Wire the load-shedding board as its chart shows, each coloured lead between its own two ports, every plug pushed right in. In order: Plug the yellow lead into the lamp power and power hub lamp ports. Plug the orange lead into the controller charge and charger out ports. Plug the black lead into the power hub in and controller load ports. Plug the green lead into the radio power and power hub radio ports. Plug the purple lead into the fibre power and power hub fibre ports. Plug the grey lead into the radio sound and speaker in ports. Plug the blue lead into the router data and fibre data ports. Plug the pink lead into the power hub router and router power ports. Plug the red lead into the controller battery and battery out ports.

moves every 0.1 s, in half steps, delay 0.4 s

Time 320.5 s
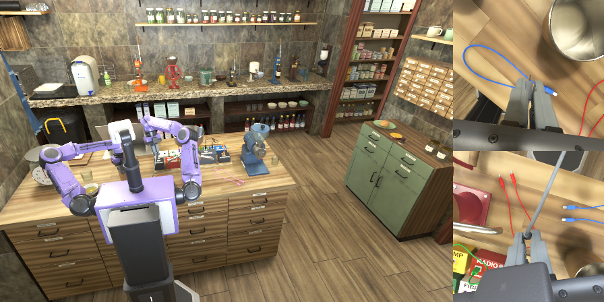C532 R393721588516597481423500436010e450664547 L341742572493599507567500574011e290674507

R488502545513426493500
R492508554511424491500
R495516563510424488500
R497522570509426486500
R500526573505428483500 L504498495499496497500
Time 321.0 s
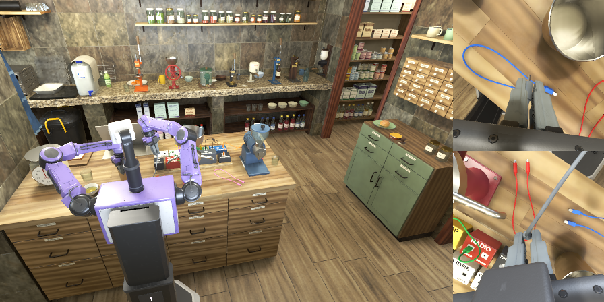C532 R392721592521598492446505416010e448663546 L341742572493599507567500574011e290674507

R501530576504430480500 L509496486495492494500
R503534576505432478500 L518494468492486491500
R505538579503434476500 L532490451488480486500
R508540580501436475500 L542488446484470478500
R510544581500438473500 L547490456482462471500
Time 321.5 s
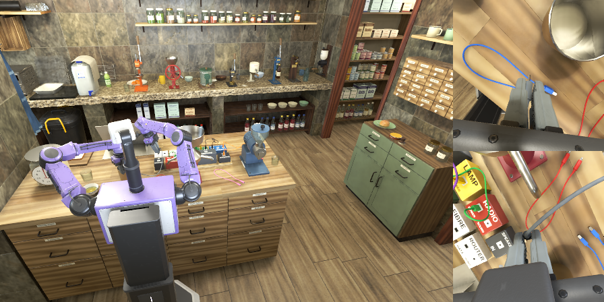C532 R391724604528596509491512401010e442666547 L341742572493600507567500574011e290674507

R514548582500440473500 L540496492479458466500
R514556582500444473500 L529502528482456465500
R517568581499452477500 L516506555485462468500
R519578575498464480500 L509508566487468473500e503532532
R518576558500478487500 L503508558492474479500
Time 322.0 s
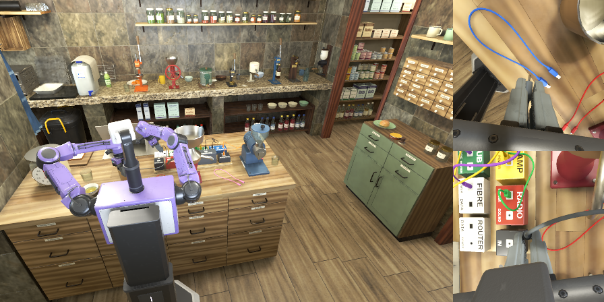C532 R392732621536589526543509410010e435674551 L348740563506600497552499586011e289672504

R515566540 L501506544495480484500
R510552522 L500502525499486489500
R505538510
R503524505
hold
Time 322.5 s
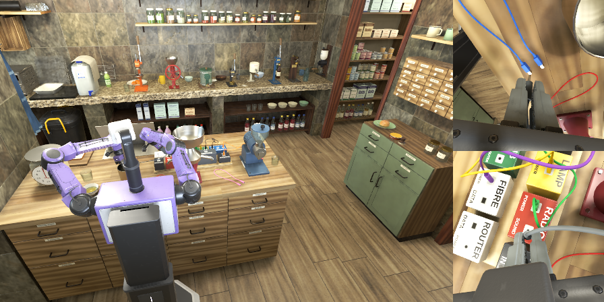C532 R396746636540584536567500425010e431686555 L351741574527596491529501596011e290677509

R502504501
hold
hold
hold
hold
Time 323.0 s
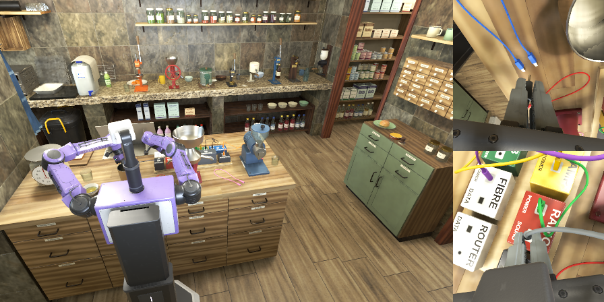C532 R397753638540584537567500426010e430692557 L351741576531595492525500597011e290678510

R500500500
R500504500
R500506500
R501510498
R503510499
R503510499
R502510501
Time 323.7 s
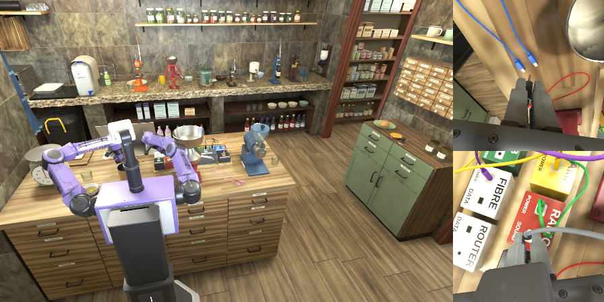C532 R397753638540584537567500426010e430692557 L351741576531595492525500597011e290678510

R500512500
R500514500
R500514500
R500514500498498499500
R500516500
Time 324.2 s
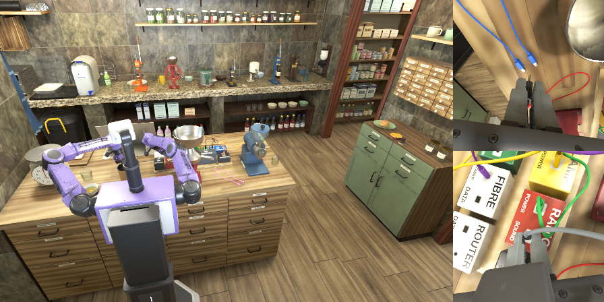C532 R397755638540584537567500426010e431692557 L351741576531595492525500597011e290678510

R500518500
R500520500
R500520500
R500522500
R502526501
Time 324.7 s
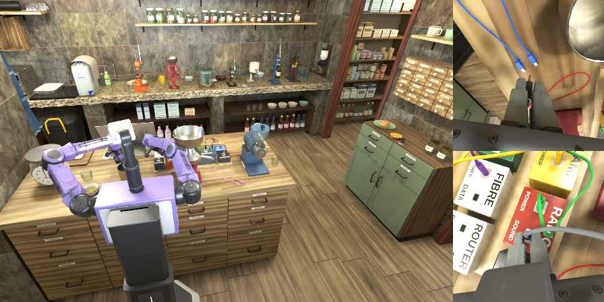C532 R397757638540584537568500426010e431694558 L351741576531595492525500597011e290678510

R502530501
R502528501
hold
R501502503497500501500
hold
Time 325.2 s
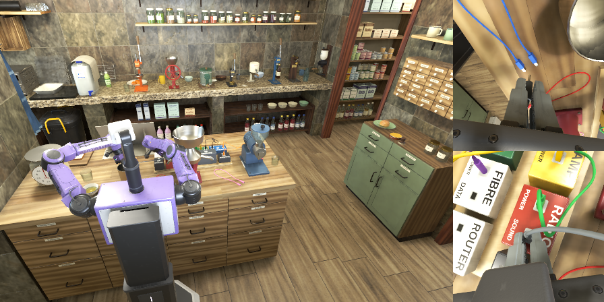C532 R397759638540583538568500426010e430695558 L351741575531595493525499597011e290678510

hold
hold
hold
hold
R502502501498500499516
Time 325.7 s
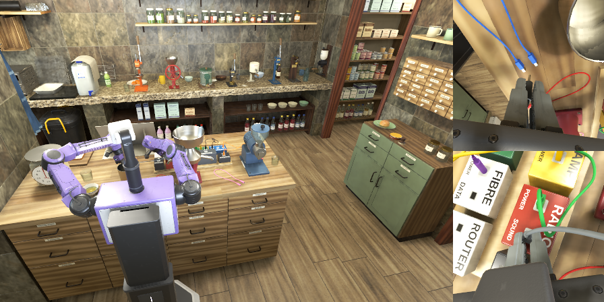C532 R397759638541583537568500426010e430695558 L351742576531595492525500597011e290678510

hold
hold
R499500497
R495496494 L495490503502496501500
R490486491 L482470509506488502500
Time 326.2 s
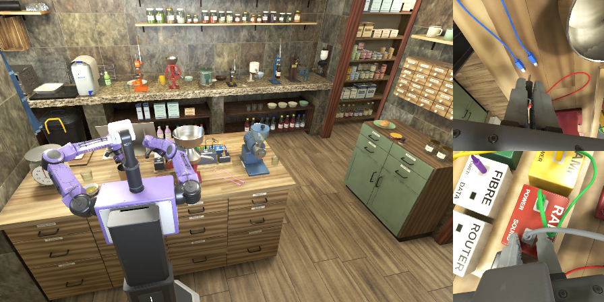C532 R397760638540584537568500426026e430695558 L351741576531595492525500597011e290678510

R483470482 L468444521511478504500
R472448468 L456416534514470502500
R468424454497500501500 L450400547515466500500
R475402440493502502500 L450392560515464498500
R492388432484504503500 L460396574514462494500
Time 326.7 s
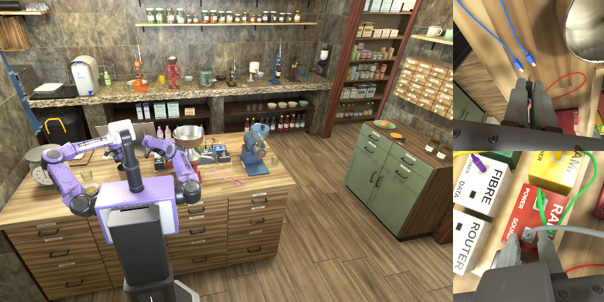C532 R396759638541584536568499426026e430695558 L350739577531595495521498598011e289678509

R514384429473504506500 L475408587514458490500e525484514
R530384425466502508500 L495426597513454485500
R533386420463498511500 L515452605510452482500
R531390415462496513500 L535476609506450481500
R527392408464492516500 L552502608505452478500
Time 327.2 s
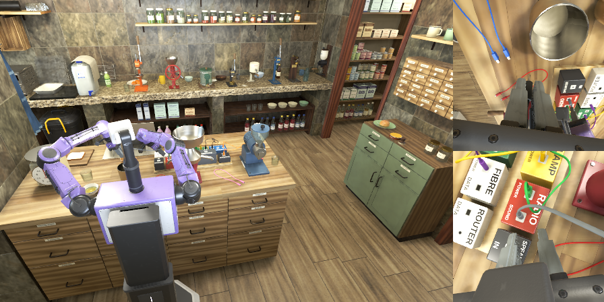C532 R391741627540586532567497426026e431683554 L340719588531594512497488599011e290672504

R520396403464488520500 L566524602503454478500
R513388391468484523500 L572546592500456479500
R506382374473480532500 L582558572500458481500
R505424389477480526500 L579556550498468485500
R502500501503500499500 L500494494500502500500
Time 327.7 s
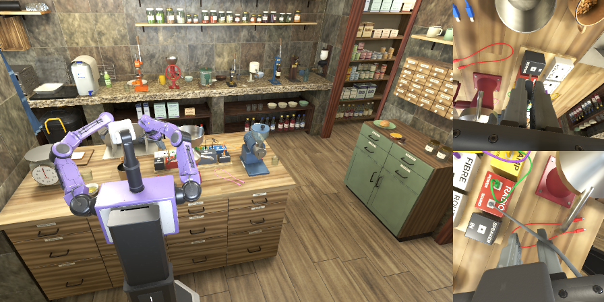C532 R398722613533594510570484430024e440669549 L346711610537589527464487592015e300670513

L473478479
L461472477503512505500
R490510513504504495500
hold
hold
